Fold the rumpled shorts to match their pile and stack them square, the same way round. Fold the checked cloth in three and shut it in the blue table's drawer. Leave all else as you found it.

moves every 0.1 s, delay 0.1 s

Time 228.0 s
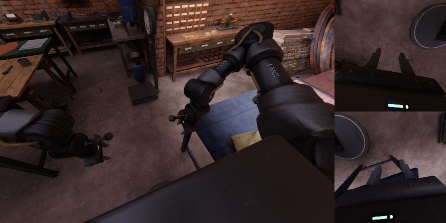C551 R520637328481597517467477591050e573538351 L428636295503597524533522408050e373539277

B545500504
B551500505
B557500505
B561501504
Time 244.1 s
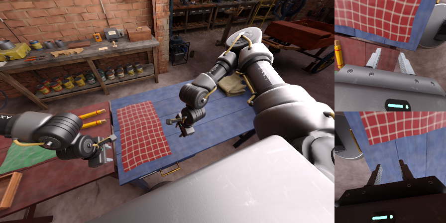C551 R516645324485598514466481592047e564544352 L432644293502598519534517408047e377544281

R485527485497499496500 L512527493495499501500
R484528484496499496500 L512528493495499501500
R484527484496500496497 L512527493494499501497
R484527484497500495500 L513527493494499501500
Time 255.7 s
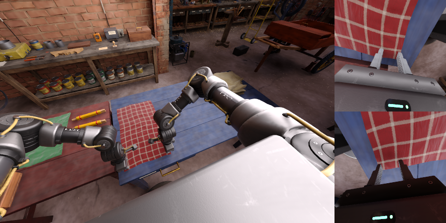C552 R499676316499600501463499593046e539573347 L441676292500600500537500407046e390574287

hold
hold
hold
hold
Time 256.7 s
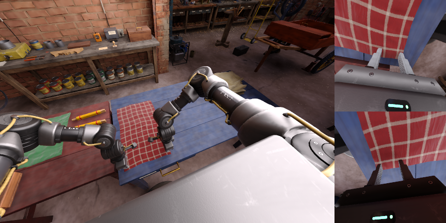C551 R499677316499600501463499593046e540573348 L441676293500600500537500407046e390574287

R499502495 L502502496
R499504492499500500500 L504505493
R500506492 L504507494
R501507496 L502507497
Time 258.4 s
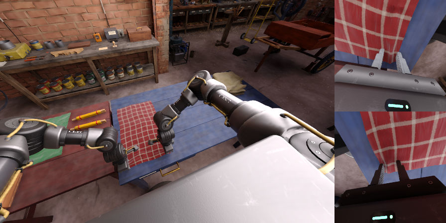C551 R499681314500600500463500593032e539577347 L442681291500600500537500407033e391578287

hold
R500503500500501500494 L500503500500500500493
hold
hold
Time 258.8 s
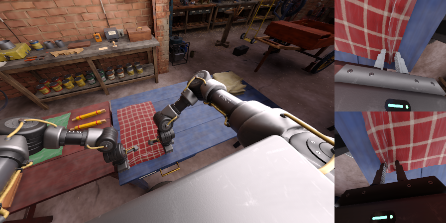C551 R499681314500600500463500593027e539577347 L442681291500600500537500407026e391578287

hold
R500502500500500500492 L499503500499500500493
hold
hold
hold
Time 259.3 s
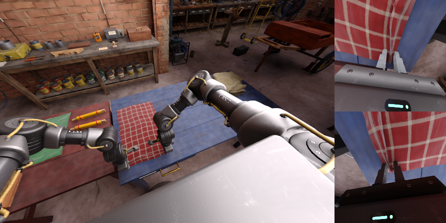C551 R499681314500600500463500593019e539577347 L442681291500600499537499407020e391578287

R500503501499500500494 L499503500500500500493
hold
R500502501500500500494 L499503500500500500495
hold
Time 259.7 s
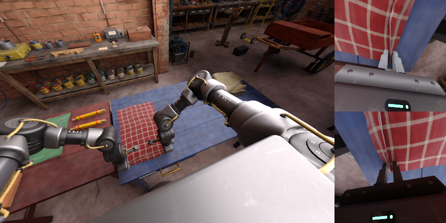C551 R499681314500600499463500593008e539577347 L442681291500600499536499407009e391578287

hold
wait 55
R501497500 L500497500
R501491499 L500491499
R501483498500500500495e497485503 L501483499500499500495e500485505
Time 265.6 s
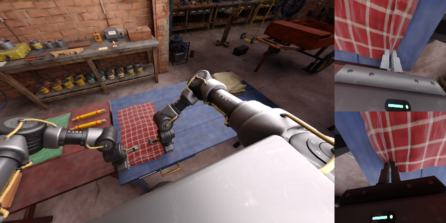C552 R499679313500600499463500593006e539576347 L442679290500600499536499407007e391577287

R502477497 L501476497500499500493
R502471495 L502471496
R503469494 L502469495
R502468495 L502468496
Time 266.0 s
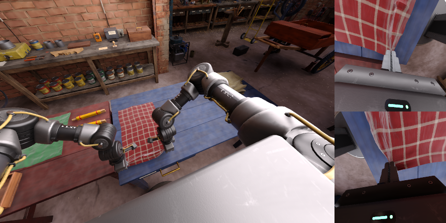C551 R500666311499600500463500593003e538567349 L443666289500600500537500407002e390568289

R502469495 L502468495
R502468495 L502467495
R503468494 L502467495
R503468494e495469501 L502468494e504471503
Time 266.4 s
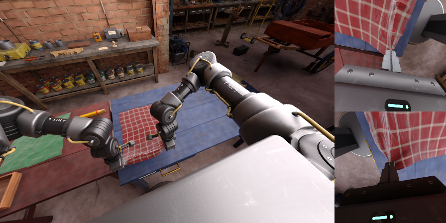C551 R501652309499600500463500593003e538557350 L444652286500600500537500407002e390557291

R502468493e495469499 L503469494e505469504
R502468493 L503468494
R503469494 L503468494
R503471494 L503470494
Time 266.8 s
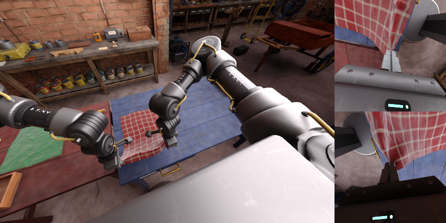C551 R502641307499600500463500593003e536544349 L445640284500600500537500407002e391544291

R503474494 L502474495
R502479495 L501480496
R501485497 L501486497
R500492499 L501493498
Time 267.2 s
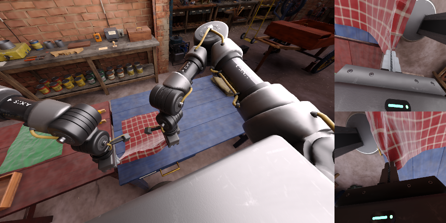C551 R503631305500600500463500593003e536536348 L446631282500600499537500407002e392536291

hold
L500500500
hold
hold
hold
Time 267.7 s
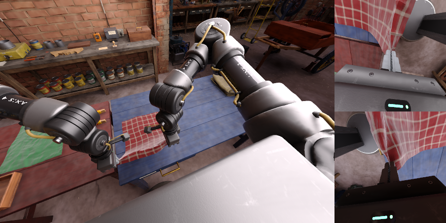C551 R503631305500600499463500593003e536535348 L446631282500600499537499407002e392535291

hold
R501505500 L501505501
R503510500 L503509502
R505515501 L504515502
R506518503 L505518502
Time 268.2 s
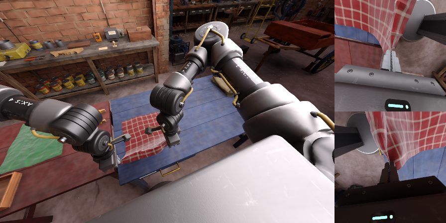C551 R504636305500600499463501593003e537539349 L447635283500600499537499407002e393539292

R507521503501500500500 L506521503
R507522503 L506522503
R506521503e504519502 L506522503
R506520503e505516502 L506521504
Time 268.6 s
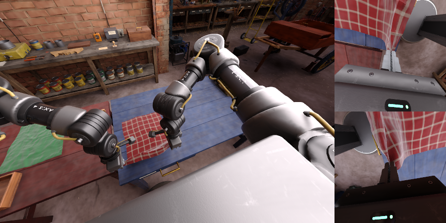C551 R507644306500600500463500593003e539548350 L449644284500600499537499407002e395548294

R506518503 L506518504
R506517503 L505517503
R504515504 L504515503
R504513505499500500500 L504513504499500500500
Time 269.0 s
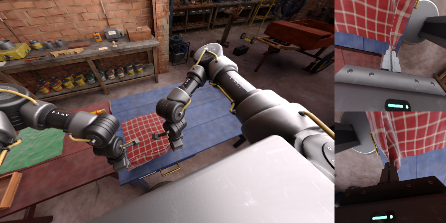C551 R509651308500600500463500593003e542554351 L451651286500600499537499407002e397556295

R501512508497500499500 L501511508497500499500
R498510512495500498500 L498510512495500498500
R493508516494500498500 L494508517495500497500
R491508519494500498500 L491508519494500497500e491501495
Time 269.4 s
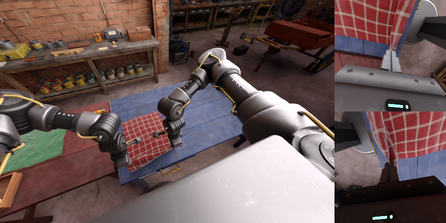C551 R508656314502600493463508593003e547558351 L450656291503600492537492407002e395559293

R490508520495500498500 L490508520494500498500
R491508519495500498500 L491509519495500498500
R493509518495500498500 L492510517495500498500
R494511516495500498500 L493511516495500498500
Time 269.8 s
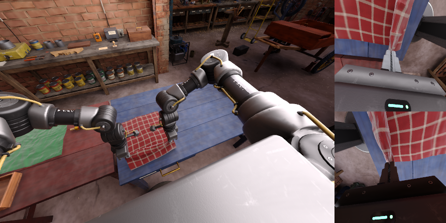C551 R505659321505599486464515592003e549559351 L447659298505599485537484408002e393560292

R494512515495500498500 L494512515495500498500
R494513514495500498500 L494513514496500498500
R494513514496500498500 L494514514496500498500
R494514514496500498500 L495514513495500498500
